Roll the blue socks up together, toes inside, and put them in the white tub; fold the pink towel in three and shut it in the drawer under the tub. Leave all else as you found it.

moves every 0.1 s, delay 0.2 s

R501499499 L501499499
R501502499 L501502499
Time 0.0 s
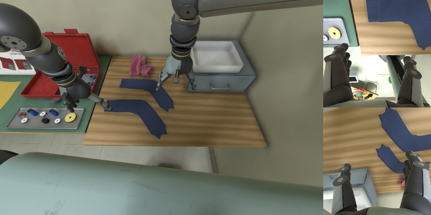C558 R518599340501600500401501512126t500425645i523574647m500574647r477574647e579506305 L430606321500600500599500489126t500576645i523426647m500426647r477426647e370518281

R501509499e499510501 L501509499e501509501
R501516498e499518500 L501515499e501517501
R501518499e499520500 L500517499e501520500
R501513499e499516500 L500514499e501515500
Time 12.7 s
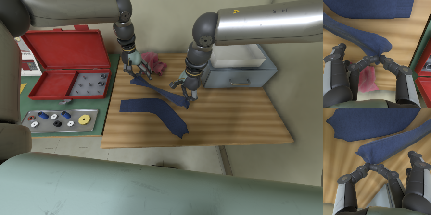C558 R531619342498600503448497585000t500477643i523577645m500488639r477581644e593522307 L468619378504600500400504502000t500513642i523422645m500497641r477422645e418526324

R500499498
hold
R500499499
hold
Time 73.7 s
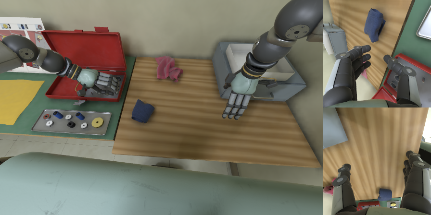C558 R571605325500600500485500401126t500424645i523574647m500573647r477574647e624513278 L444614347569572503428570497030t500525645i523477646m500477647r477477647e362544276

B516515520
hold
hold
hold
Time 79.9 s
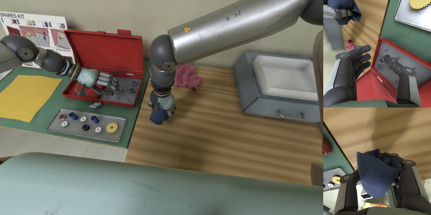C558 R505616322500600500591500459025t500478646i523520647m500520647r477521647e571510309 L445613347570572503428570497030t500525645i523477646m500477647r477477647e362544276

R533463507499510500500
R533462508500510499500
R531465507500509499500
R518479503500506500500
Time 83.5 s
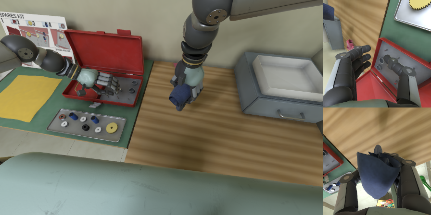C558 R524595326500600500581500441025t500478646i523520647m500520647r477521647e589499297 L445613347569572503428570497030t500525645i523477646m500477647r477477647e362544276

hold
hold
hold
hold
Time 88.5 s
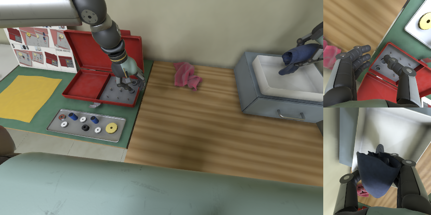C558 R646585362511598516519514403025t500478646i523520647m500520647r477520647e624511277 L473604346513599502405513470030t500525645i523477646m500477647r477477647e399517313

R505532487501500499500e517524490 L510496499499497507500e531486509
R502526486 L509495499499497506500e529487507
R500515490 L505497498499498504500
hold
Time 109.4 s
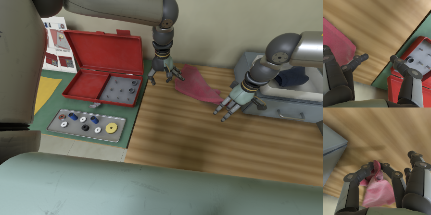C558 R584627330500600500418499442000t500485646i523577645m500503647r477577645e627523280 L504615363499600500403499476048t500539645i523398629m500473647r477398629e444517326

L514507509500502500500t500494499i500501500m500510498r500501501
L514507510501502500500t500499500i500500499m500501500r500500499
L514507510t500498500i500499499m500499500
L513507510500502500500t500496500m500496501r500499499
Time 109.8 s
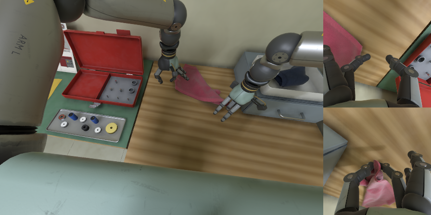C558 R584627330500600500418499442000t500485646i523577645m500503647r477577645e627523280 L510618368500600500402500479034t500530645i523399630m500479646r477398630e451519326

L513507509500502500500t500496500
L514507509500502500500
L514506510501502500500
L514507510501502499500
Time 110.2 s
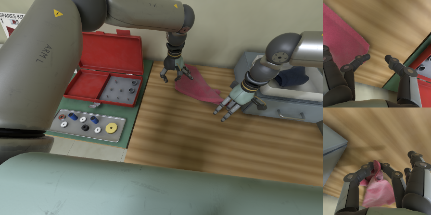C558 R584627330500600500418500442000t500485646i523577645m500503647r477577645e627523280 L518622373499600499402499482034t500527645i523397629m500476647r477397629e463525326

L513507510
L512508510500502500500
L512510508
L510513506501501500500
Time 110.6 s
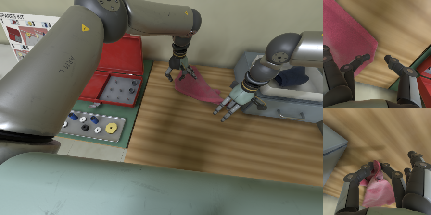C558 R584627330500600500418500442000t500485646i523577645m500503647r477577645e627523280 L524626378500600499401500485033t500527645i523397629m500476647r477397629e474531324

L505517503501501500500
L501522501
L500524499
L499525498
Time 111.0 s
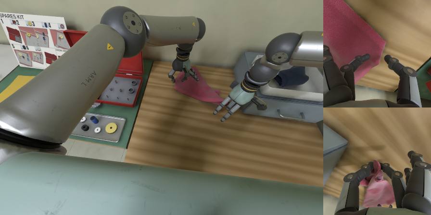C558 R584627330500600500418499442000t500485646i523577645m500503647r477577645e627523280 L527634380499600500401499486033t500527645i523397629m500476647r477397629e480539322

L498517498
L498506499
Lm500498501
Lm500497501
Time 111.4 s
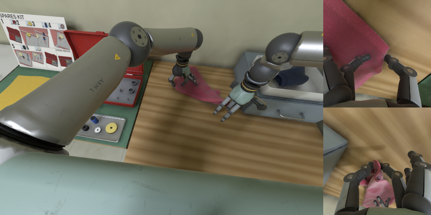C558 R584627330500600500418500442000t500485646i523577645m500503647r477577645e627523280 L528640380500600500401500486032t500527645i523397629m500477645r477397629e481544323

Lt500499500m500498502
Lt500495500m500502502
hold
Lt500495500m500502501
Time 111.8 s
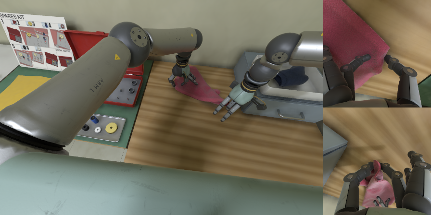C558 R584627330500600500418499442000t500485646i523577645m500503647r477577645e627523280 L528640380501600500401501487031t500526645i523397629m500477645r477397629e481544323

L496504498t500495500m500498501
Lt500495500
Lt500495500
Lt500495500m500497502
Lt500495500
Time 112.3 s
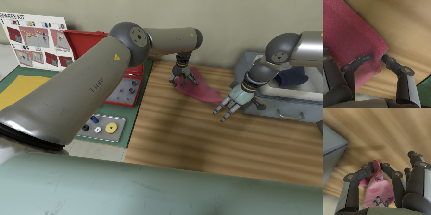C558 R584627330500600500418500442000t500485646i523577645m500503647r477577645e627523280 L528640381501600500401501486023t500519645i523397629m500478645r477397629e481544323

Lt500495500
Lt500495500
Lt500495500
Lt500495500
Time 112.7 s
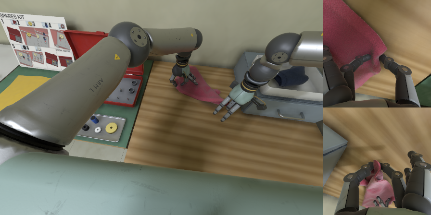C558 R584627330500600500418500442000t500485646i523577645m500503647r477577645e627523280 L528640381501600500401501486019t500514645i523397629m500478645r477397629e481544323

Lt500495500
Lt500495500
Lt500495500
Lt500494499
Lt500494499m500498501
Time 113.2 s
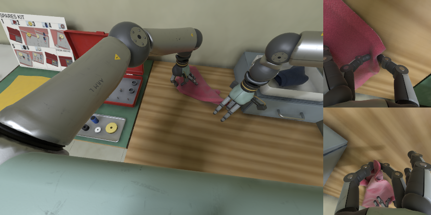C558 R584627330500600500418500442000t500485646i523577645m500503647r477577645e627523280 L528640381500600500401501486013t500508645i523397629m500477645r477397629e481544323

Lt500496498i500501501m500503500
Lt500486492i500504504m500522493r500504504
Lt500476484i500506505m500537482r500506505
Lt500473480i500506505m500542475r500506505
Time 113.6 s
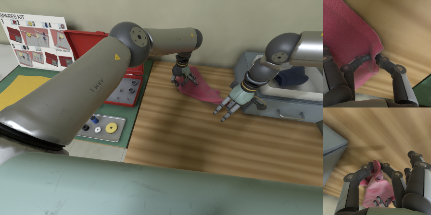C558 R584627330500600500418499442000t500485646i523577645m500503647r477577645e627523280 L528640380501600500401501486005t500503644i523398629m500480644r477398629e481544323

Lt500474481i500506505m500541476r500506505
Li500506505r500506505
Lt500475482i500506505m500540477r500507505
Li500507505r500506504
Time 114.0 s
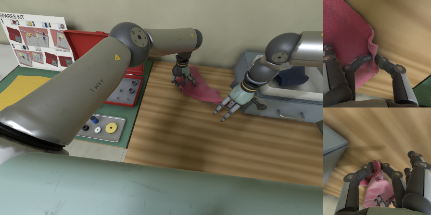C558 R584627330500600500418499442000t500485646i523577645m500503647r477577645e627523280 L528640380501600500401501486002t500501642i523403634m500481644r477404635e481544322

hold
Lr500505503
Li500503502r500506504
Li500503502
hold
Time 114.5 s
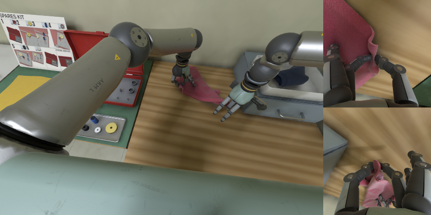C558 R584627330500600500418499442000t500485646i523577645m500503647r477577645e627523280 L528640380501600500401501486002t500501643i523411640m500481644r477411640e481544322

R499498500 L496500497r500502501
R499495503 L495496498
R500491507 L493488499
R501485511 L491475500r500503502
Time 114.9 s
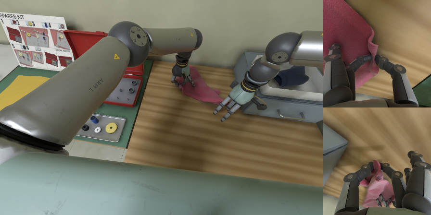C558 R584627330500600500418499442000t500485646i523577645m500503647r477577645e627523280 L528640380500600500401501486002t500501643i523413641m500481644r477412641e481544322

R502478515 L489464500r500503502
R503474519 L487456501
R503471522 L486452501r500501500
R503469524e485484509 L486452502r500499499
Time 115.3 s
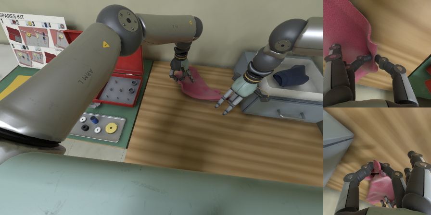C558 R585618337500600500418499442000t500485646i523577645m500503647r477577645e624519281 L524626381500600500401500486002t500501643i523413641m500481644r477416643e476533323

R503467525501498499500 L485454502499497500500r500500499
R503465526501493499500 L484455502499492500500r500502501
R503464527500489499500 L484456503500488500500r500504502
R504463528500487499500 L484459502500485500500r500505502e501481493
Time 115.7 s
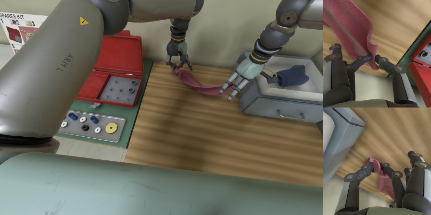C558 R587604349500600500421500438000t500485646i523577645m500503647r477577645e618512284 L518605383500600500402500481002t500501643i523413641m500482644r477417643e472521322

R504461529500485500500 L483460502500484500500r500503501e503479491
R504461529500485500500 L483460502500484500500r500503501e505482490
R503462527500485499500 L484462502500484500500e506484490
R503467524501487499500 L485467502500485500500e506486491
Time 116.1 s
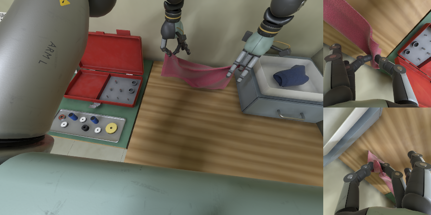C558 R590588362500600500436499423000t500485646i523577645m500503647r477577645e606504290 L511587385500600500409500459002t500501643i523413641m500482644r477421645e470511318

R502473519501489500500e465489514 L487473502500488500500e507490492
R501482513500493500500e471492510 L491482500500493500500e506496495
R501489507500496499500e480496508 L495490499500496501500e505500497
R500495502 L497496499
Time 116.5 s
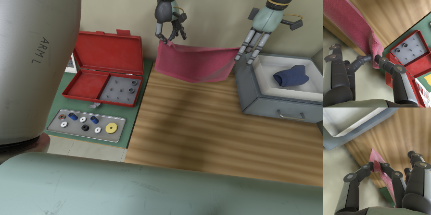C558 R591576371500600500449500414000t500485646i523577645m500503647r477577645e593499295 L507576386500600500417500444002t500501643i523413641m500482644r477422645e472506315

L498499498500499500500
hold
hold
hold
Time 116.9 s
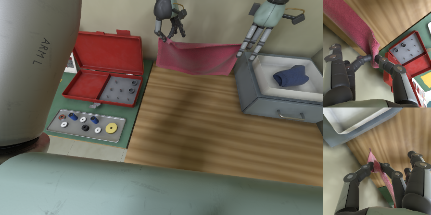C558 R591575372500600500450500413000t500485646i523577645m500503647r477577645e590499295 L506575386500600500418500443002t500501643i523413641m500482644r477422645e472505314

hold
R498500497 L497501497
hold
hold
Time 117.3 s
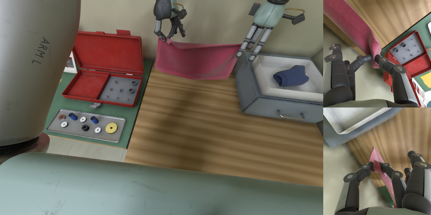C558 R591575371500600500450500413000t500485646i523577645m500503647r477577645e591499295 L506575386500600500418500443002t500501643i523413641m500482644r477422645e471505314

hold
hold
hold
hold
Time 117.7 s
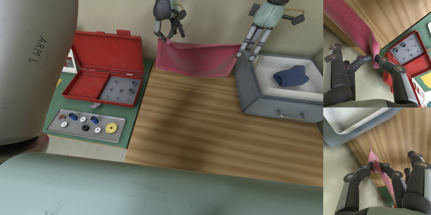C558 R591575371500600500450500413000t500485646i523577645m500503647r477577645e591499295 L506575386500600500418500443002t500501643i523413641m500482644r477422645e471505314

hold
hold
hold
hold
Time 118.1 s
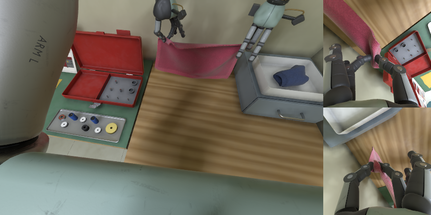C558 R591575371500600500450500413000t500485646i523577645m500503646r477577645e591499295 L506575386500600500418500443002t500501643i523413641m500482644r477422645e471505314

hold
hold
hold
hold
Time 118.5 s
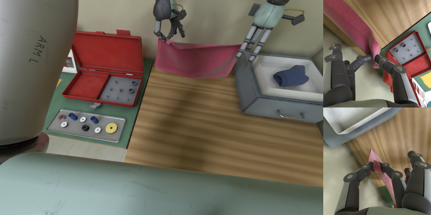C558 R591575371500600500450500413000t500485646i523577645m500503646r477577645e591499295 L506575386500600500418500443002t500501643i523413641m500482644r477422645e471505314

hold
hold
hold
R499499498 L498500498
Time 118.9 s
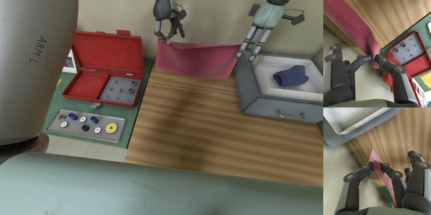C558 R591575371500600500450500413000t500485646i523577645m500503646r477577645e591499295 L506575386500600500418500443002t500501643i523413641m500482644r477422645e471505314

R499501496 L497503496
R498505493 L497507492
R497512488 L496512488
R496518483 L496518483
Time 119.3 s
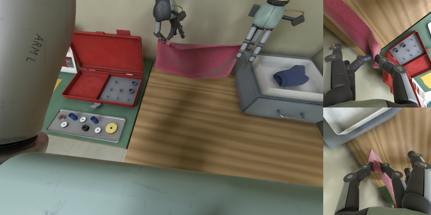C558 R591576371500600500450500413000t500485646i523577645m500503646r477577645e592499295 L506576385500600500418500443002t500501643i523413641m500482644r477422645e470505314

R495524478 L495525477500500500500
R495529474 L495530473
R495532471 L494532470
R494533469501500501500 L494533468
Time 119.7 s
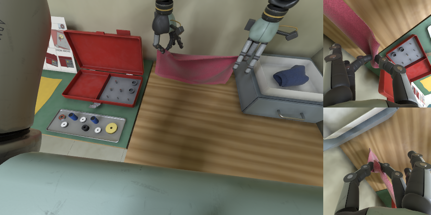C558 R590587361501600500450500413000t500485646i523577645m500503646r477577645e605501289 L504588376500600500418500443002t500501643i523413641m500482644r477422645e455504318

R494533468 L494534468
R494533468e519513491 L494533468
R494534468e519518493 L493534467e481512506
R494533468e521525494 L493533467
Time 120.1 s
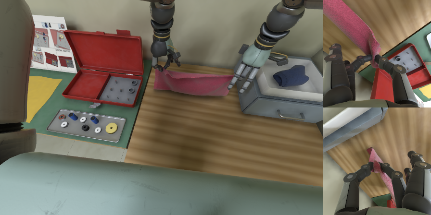C558 R587603348500600501450500413000t500485646i523577645m500503646r477577645e616507283 L502603363500600500418500442002t500501642i523413641m500482644r477422645e442509322

R494532467 L493533467
R494532467 L494532467
R494531466e514522494 L493532466
R494530465e514526494 L493530465
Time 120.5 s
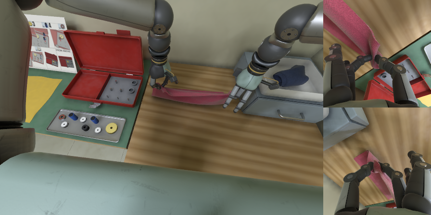C558 R585618334500600501450500413000t500485646i523577645m500503646r477577645e625517279 L499618349499600500418499442002t500501643i523413641m500482644r477422645e435515325

R494529464 L493529464
R493527465 L493527465e498513504
R493525466e510523494 L493525466
R495521471e510523494 L494521470
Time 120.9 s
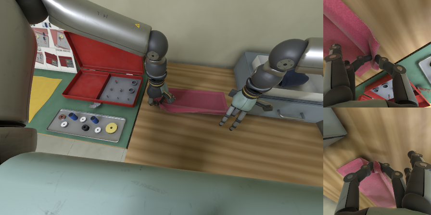C558 R582631319500600500450500413000t500485646i523577645m500503646r477577645e631526275 L497631334500600500418499442002t500501642i523413641m500482644r477422645e433521327

R496516477 L496516477
R496511484 L496511484
R498507489 L497507490
R498503493 L498504494
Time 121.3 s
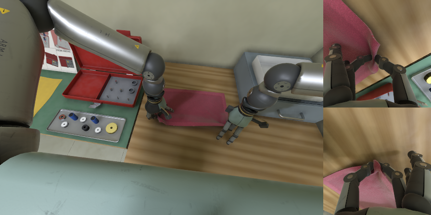C558 R580639309500600500450500413000t500485646i523577645m500503646r477577645e634534273 L495639324499600500418499442002t500501642i523413641m500482644r477422645e433526328

hold
L499500498
hold
hold
hold
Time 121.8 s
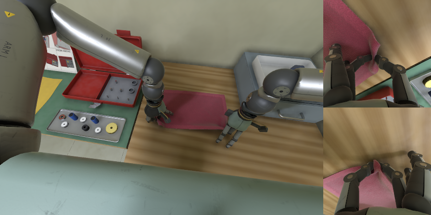C558 R580640307500600500450500413000t500485646i523577645m500503646r477577645e635534273 L495640322500600500418499442002t500501642i523413641m500482644r477422645e433527328

hold
R500499500 L499499500
L500499500
L500499500
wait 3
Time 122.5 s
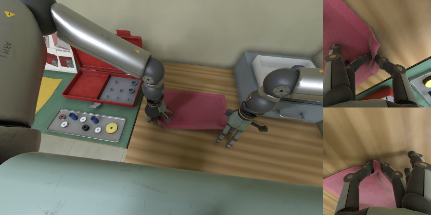C558 R580640308500600500450500413000t500485646i523577645m500503646r477577645e635534273 L495640322499600499418499442002t500501643i523413641m500482644r477422645e433527328

R503499496500505500500 L494500497500510500500
R507500493500510500500 L490500495500520500500
R508500491500512500500 L488499494500523499500
R507500491500511500500 L489500495500521499500
R504499494 L492500497500513500500
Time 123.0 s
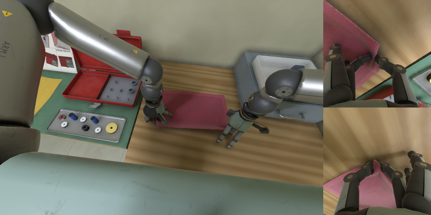C558 R582640306500600500444500417000t500485646i523577645m500503646r477577645e636535270 L493640322499600500411499455002t500501642i523413641m500482644r477422645e432526328

R501499498
hold
Lt500475482
Rt500536478i500501500m500456463r500501500 Lt500475483
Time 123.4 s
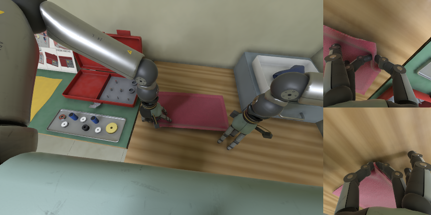C558 R584640304500600500436500423000t500485646i523577645m500503646r477577645e638536267 L490640321500600500403500474002t500501642i523413641m500482644r477422645e429525328

Rt500527485i500507497m500468476r500507497 Lt500485490i500496497m500532485r500494497
R500499499500501500500t500508495i500514493m500495494r500514492 Lt500506499i500492495m500513497r500483491
Rt500493499i500516490m500516500r500517490 Lt500521502i500486490m500498502r500482489
Rt500491499i500513491m500519501r500516489 Lt500522502i500487490m500495502r500485490
Rt500489500i500513491m500519501r500513490 Lt500521502m500494503
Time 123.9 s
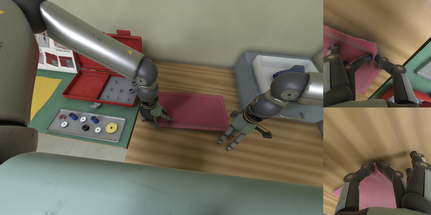C558 R584640304499600500436500423003t500485645i523587641m500506646r477586641e638536267 L490640321500600500403500474005t500505643i523408638m500483644r477411640e429525328

Rt500494500i500508494m500509501 Lt500510501m500495502
Ri500506496m500502500 Lt500503500r500496496
Lt500499500m500497501r500496496
hold
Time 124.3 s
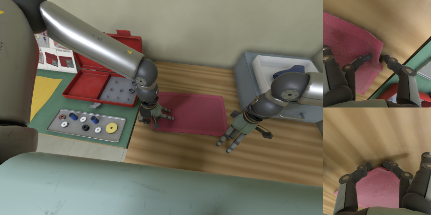C558 R584640304500600500436500423029t500476645i523600631m500523647r477601631e638536267 L490640321500600500403500474028t500525645i523398630m500479647r477401633e429525328

Lr500497498
R499499498 L498500499t500499500
R500499497 L497500499r500496496
R501499497 L496500498
R502499496 L495500498m500498500r500498498
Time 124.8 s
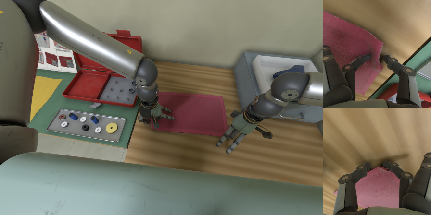C558 R584640304499600500436500423029t500476645i523602629m500522647r477602629e638536267 L490640321500600500404500474028t500524645i523398629m500478647r477400632e429525328

R505498493 L491500497
R507496490500500499500 L487498496m500501500e491496497
R506491489 L486493496
R503486491 L488487498m500502499
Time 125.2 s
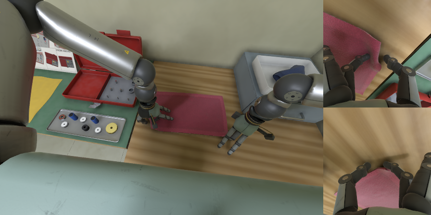C558 R586640302499600500436500423029t500476645i523602629m500522647r477602629e640537263 L487640320500600500404500474031t500524645i523398629m500475647r477397629e426524327

R501479495 L492480499m500502499
R498474498 L496474500
R496471500e498485498 L498471500m500501500
R496473499 L498472500
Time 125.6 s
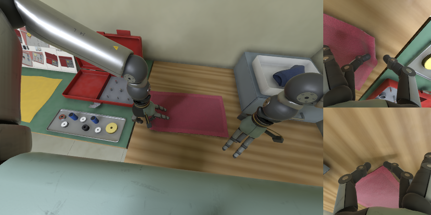C558 R587634299500600500436500423029t500476645i523602629m500522647r477602629e641536259 L483635320500600500404500474029t500524645i523398629m500477647r477397629e422521325

R497482499 L498483499
L499494499
hold
hold
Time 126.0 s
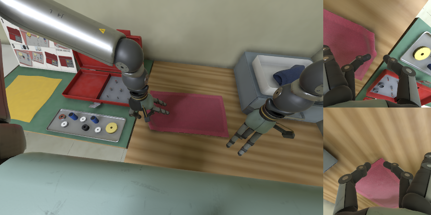C558 R586623299500600500436500423029t500476645i523602629m500522647r477602629e641531257 L483624320500600500404500474028t500524645i523397629m500478646r477397629e418514321

hold
R481500512500488500500 L500500499500502500500
R462501525500475500500 L501501499500505500500e505498501
R454502531500471500500 L500503500500505500500
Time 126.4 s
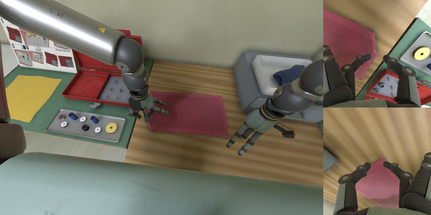C558 R585624300500600500437500422029t500476645i523602629m500522647r477602629e639529262 L483624320500600500403500474028t500524645i523397629m500478646r477397629e418514321

R454502531500471500500 L500503499500504500500
R455501529501472500500 L502501498500505500500
R455501528501472501500e460491542 L502501497500505499500
R456501528500471501500 L502501497500505499500
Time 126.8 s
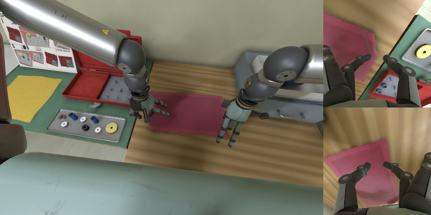C558 R567625313500600499476500403029t500476645i523602629m500522647r477602629e624524285 L484625319499600500402499481028t500524645i523397629m500478646r477397629e421514321

R457501529500471500500 L501502498500505500500
R456502530501472500500 L502502499500505500500
R457502529501472500500 L501502499500504500500
R457501528501472501500e454498523 L501501498501504500500
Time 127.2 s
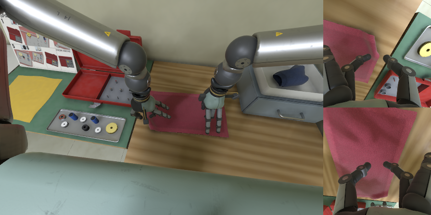C558 R548626327500600499520499402029t500476645i523602629m500522647r477602629e605522301 L485626319500600500401500489028t500524645i523397629m500478646r477397629e422514322

R456501529501471501500 L502501498501505500500
R457501529501472500500 L502501498500505500500
R457502529500472500500 L502501498500505500500
R457502529500471500500 L502502498500505500500
